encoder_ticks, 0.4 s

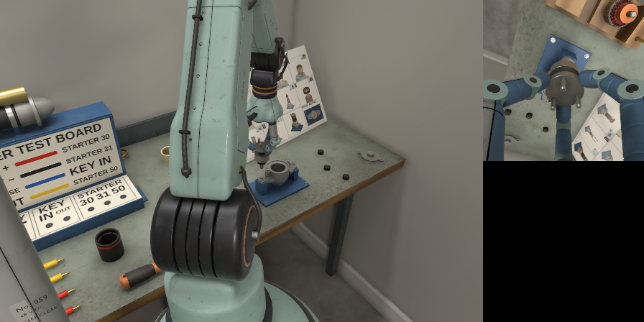R joints 47 28 106 6 43 -46, 325 -349 190, 0 1 -100, 100 -8 0, 35, tips 0 -24 146, 23 13 146, -23 13 146. Torso joints 305. Base. Camera -333 156 744, 67 -45 -59, -56 -83 -1
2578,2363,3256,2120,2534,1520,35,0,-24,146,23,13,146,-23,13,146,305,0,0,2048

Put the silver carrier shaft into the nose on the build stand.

2617,2449,3110,2115,2594,1488,20,0,-4,136,-5,-1,130,4,-2,130,305,0,0,2048
